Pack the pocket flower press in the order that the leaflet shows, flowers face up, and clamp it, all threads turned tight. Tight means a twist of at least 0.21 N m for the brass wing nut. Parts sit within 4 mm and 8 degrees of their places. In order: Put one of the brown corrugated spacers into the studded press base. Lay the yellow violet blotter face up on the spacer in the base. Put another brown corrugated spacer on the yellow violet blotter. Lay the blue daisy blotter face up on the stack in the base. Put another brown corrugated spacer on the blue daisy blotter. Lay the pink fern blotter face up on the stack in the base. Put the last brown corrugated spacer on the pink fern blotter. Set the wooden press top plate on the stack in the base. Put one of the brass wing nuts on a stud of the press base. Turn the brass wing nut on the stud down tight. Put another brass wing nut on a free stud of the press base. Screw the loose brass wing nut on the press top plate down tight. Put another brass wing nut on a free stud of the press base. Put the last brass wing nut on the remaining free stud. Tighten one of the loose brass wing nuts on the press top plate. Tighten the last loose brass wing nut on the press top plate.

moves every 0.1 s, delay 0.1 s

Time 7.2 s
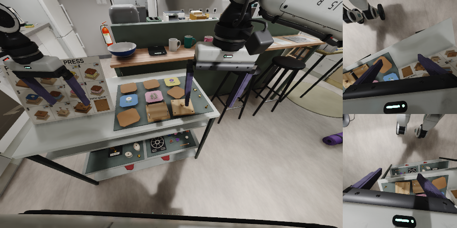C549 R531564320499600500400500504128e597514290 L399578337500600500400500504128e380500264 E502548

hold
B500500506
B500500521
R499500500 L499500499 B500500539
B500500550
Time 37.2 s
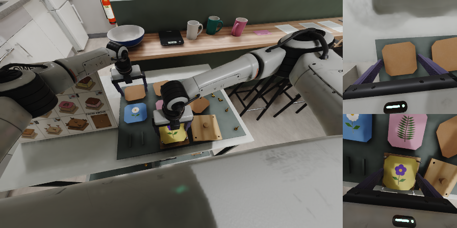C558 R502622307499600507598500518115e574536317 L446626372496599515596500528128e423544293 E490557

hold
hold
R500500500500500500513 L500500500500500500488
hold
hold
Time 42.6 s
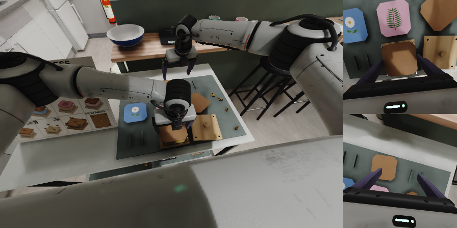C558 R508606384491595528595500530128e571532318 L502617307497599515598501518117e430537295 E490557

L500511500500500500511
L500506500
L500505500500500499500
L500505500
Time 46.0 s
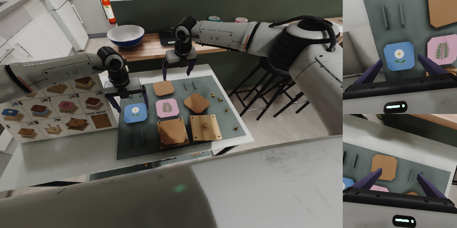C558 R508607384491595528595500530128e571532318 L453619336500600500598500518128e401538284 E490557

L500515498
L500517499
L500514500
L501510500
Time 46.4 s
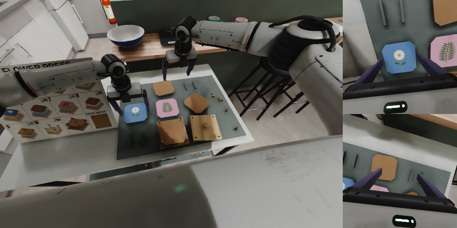C558 R508607384491595528595500530128e571532318 L453625336500600500598500518128e401541284 E490557

hold
L500501500
L499500500500500500487
hold
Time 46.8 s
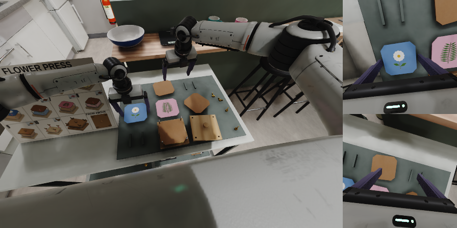C558 R508607384491595528595500530128e571532318 L453627336500600500598500518128e401542284 E490557

L500500500
hold
hold
hold
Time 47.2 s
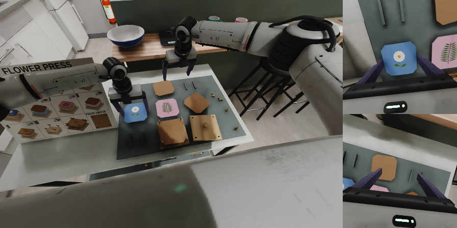C558 R508607384491595528595500530128e571532318 L453627336500600500598500518115e401542284 E490557

hold
hold
L500494500
L500487500
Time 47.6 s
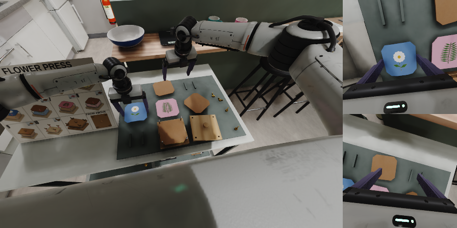C558 R508607384491595528595500530128e571532318 L453627336500600500598500518115e401542284 E490557

L500475500
L503466498
L513466492
L525472485
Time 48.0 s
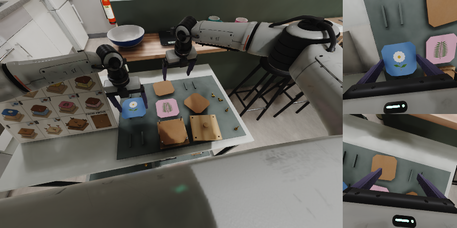C558 R508607384491595528595500530128e571532318 L454615335500600500598500518115e400537284 E490557

L535484480
L541495477
L543500475
L543500474
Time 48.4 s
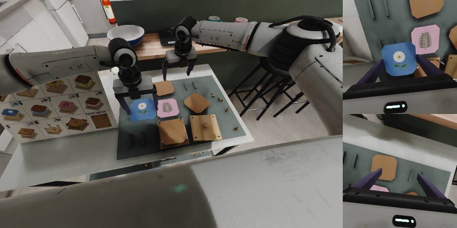C558 R508607384491596528595500530128e571532318 L470609326500600500598500518115e405534287 E490557

L543500475
L543500476
L541501476
L537501478e526500508
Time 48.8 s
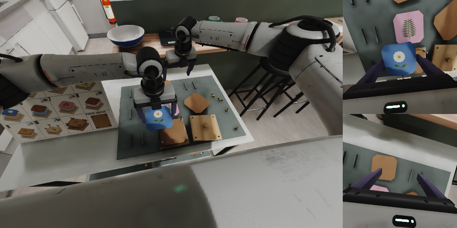C558 R508607384491596528595500530128e571532318 L489609315499600500598501518115e416535292 E490557

L529503483e522499506
L520505488
L512506493
L508505496
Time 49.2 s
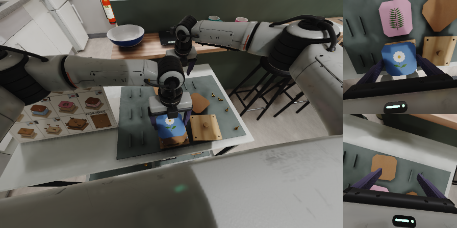C558 R508607384491596528595500530128e571532318 L500610308499600500598501518115e426535295 E490557

L504503498
hold
hold
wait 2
L501503499
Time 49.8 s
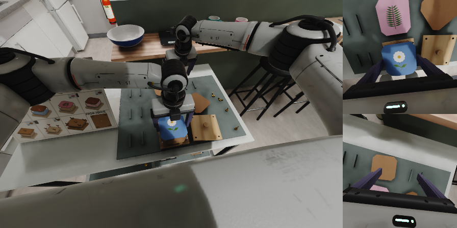C558 R508607384491595528595500530128e571532318 L502611307500600500598500518115e428536295 E490557

L501506499500500499500
L500509499
L500511500
L500514500
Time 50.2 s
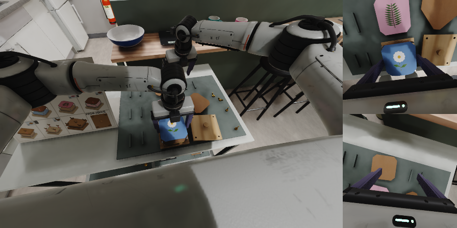C558 R508607384491595528595500530128e571532318 L502614307501600500598499518115e428537295 E490557

L500517500
L500515500
L500510500500500500513
hold
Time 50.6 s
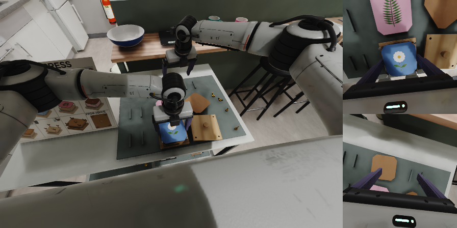C558 R508607384491595528595500530128e571532318 L502621307501600500598499518115e428541295 E490557

L500501500
hold
hold
hold
hold
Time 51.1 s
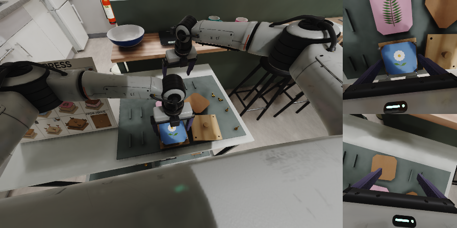C558 R508607384491595528595500530128e571532318 L502621307501600500598499518128e429541295 E490557

hold
R495500499 L500495500
R488501499 L500487500
R477502497 L497476501
R468503496 L492469502
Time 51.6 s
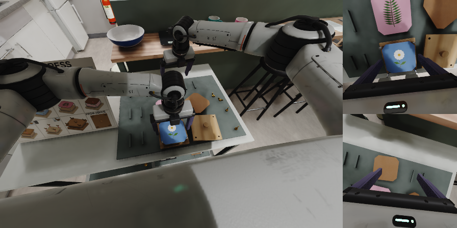C558 R504607384491596528595500530128e569532318 L502617307501600500598499518128e428540295 E490557

R464506496 L477475506
R466510496 L462487511
R477516497 L454495513
R491520499 L453498514
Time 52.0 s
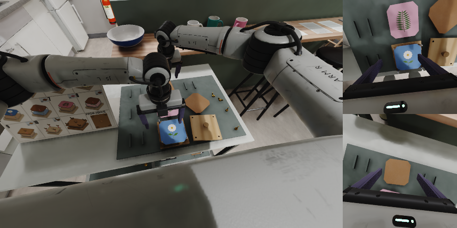C558 R489610382491596528595500530128e556534318 L490608310501600500598499518128e419534293 E490557

R499518500 L453500514
R500513500 L453500513
R500506500 L452499513
L453499513
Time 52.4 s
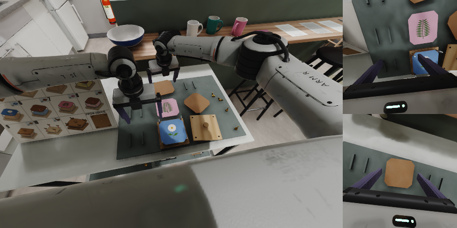C558 R488617382491596528595500530128e553538318 L469608316501600500598499518128e402533285 E490557

R500500500 L457499513
L463500511
L474500508
L484500504
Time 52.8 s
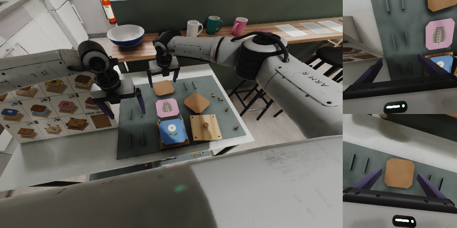C558 R488617382491595528595500530128e553539318 L451608322501600500598499518128e391533277 E490557

L492500502
hold
hold
hold
hold
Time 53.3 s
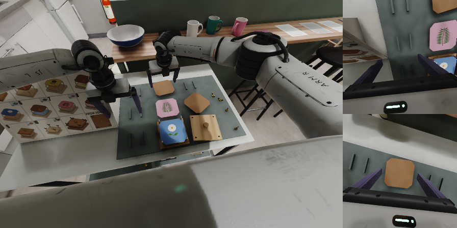C558 R488617382491596528595500530128e553539318 L448608322501600500598499518128e389533276 E490557

R500505500
R501510500500499500500
R501516499
R501518499
R500515500
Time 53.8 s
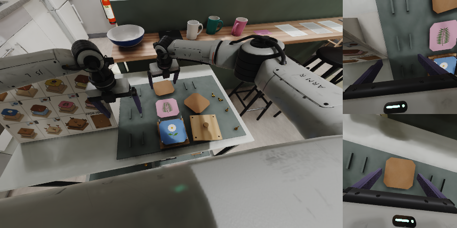C558 R489621382491596528595500531128e552541317 L448608322500600500598500518128e389533276 E490557

R499510500
hold
R500501500
R500500500500500500488
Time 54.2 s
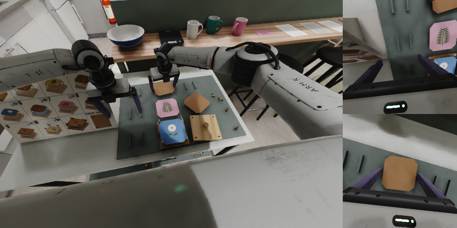C558 R489626382491596528595500531128e551543317 L448608322500600500598500518128e389533276 E490557

hold
hold
hold
hold
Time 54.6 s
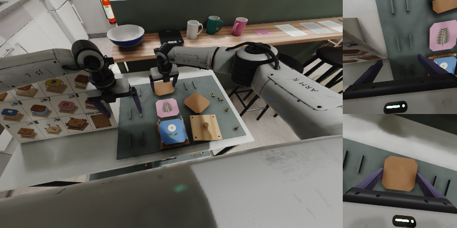C558 R489626382491596528595500531117e551543317 L448608322500600500598500518128e389533276 E490557

hold
R500493500
R500485500
R501471499
R501462495
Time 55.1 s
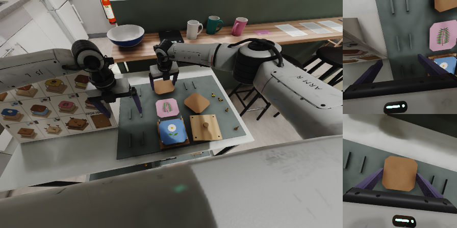C558 R489622382491596528595500531117e552542317 L448608322500600500598500518128e389533276 E490557

R504465481500501500500e521475503
R507475465500502500500e529476502 Le501497501
R509487454499503500500
R510497449499503500500
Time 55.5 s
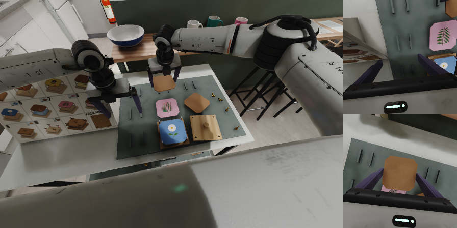C558 R491608371491595529596500529117e561532318 L448608322500600500598500518128e389533276 E490557

R510502447 L500500500
R510501446499502499500
R509501446499503499500
R509501447499503500500
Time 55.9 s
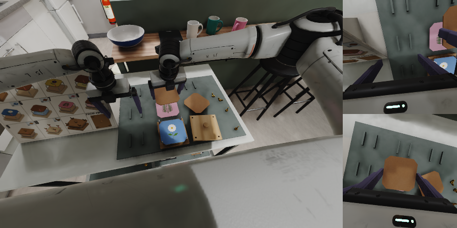C558 R495608348492595529597500526117e572528317 L448608322501600500598500518128e389533276 E490557

R510502447499503500500
R510501447499503500500e503496499
R509501448499503499500
R508502451499502499500
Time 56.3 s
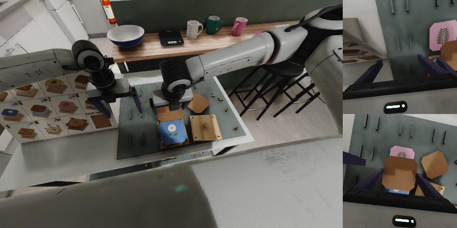C558 R499608325493595529598501521117e576527317 L448608322501600500598500518128e389533276 E490557

R506504461499502500500
R505506472
R503507482
R502506489
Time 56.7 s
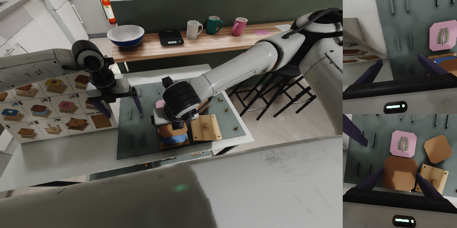C558 R501610309494595529598501519117e574529317 L448608322500600500598500518128e389533276 E490557

R501503495
R500501498
hold
hold
hold
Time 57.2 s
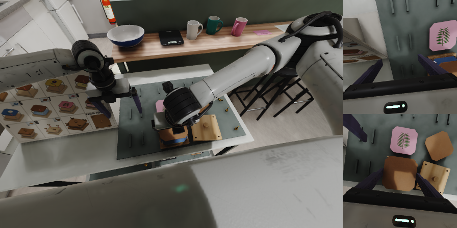C558 R502611307494596529598500519117e573530317 L448608322500600500598500518128e389533276 E490557

R499504500500501500500
R499507500
R500509500
R500511500
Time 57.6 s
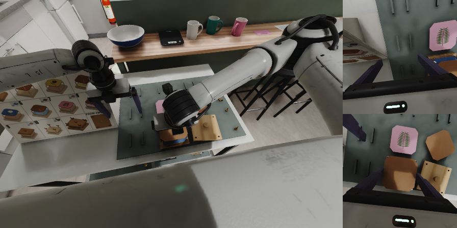C558 R502613307494596529598500518117e572531317 L448608322500600500598500518128e389533276 E490557

R500515500e496506500
R500518500
R500515500
R500511500500500500511
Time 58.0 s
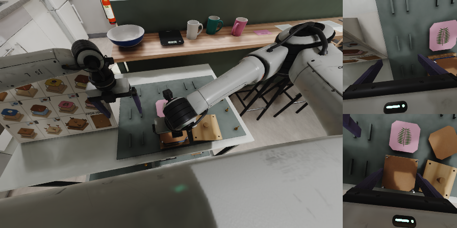C558 R502619307495596529598500518117e571534318 L448608322500600500598500518128e389532276 E490557

hold
R500505500
hold
hold
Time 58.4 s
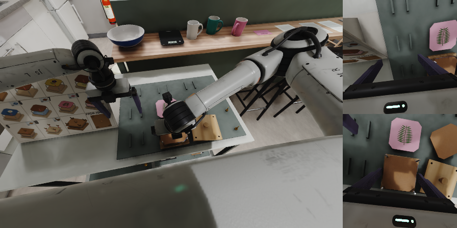C558 R502622307495596529598500518128e570536317 L448608322500600500598500518128e389532276 E490557

hold
hold
hold
R500493500 L505500502
R500485501 L511500505
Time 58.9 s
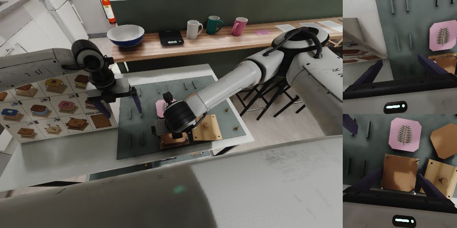C558 R502622307495596529598500518128e571536318 L448608322500600500598500518128e389532276 E490557

R503474503500499499500 L521501510
R507466507499497499500 L530501514
R519475519496493497500 L538501517
R532489531494489496500e544484487 L542501519
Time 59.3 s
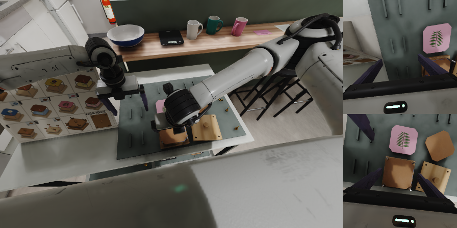C558 R503611309495596528598499520128e575529317 L457608326501600500598500518128e397533282 E490557

R537497537493486496500 L544501521
R537499538493486496500 L543501521
R537499537494486495500 L543501520
R538500537494485496500 L543502520
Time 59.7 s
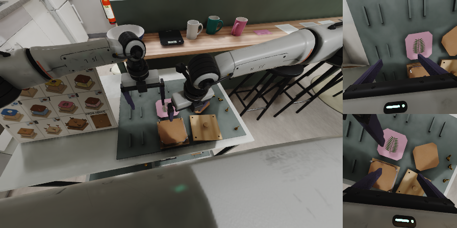C558 R518608324496598518592497538128e594525311 L476608335500600499598500518128e415534291 E490557

R538500538493485496500 L539505518
R537500537493485497500 L533509516
R533500534494486497500 L520515510
R530500530495488498500e503499498 L509520504
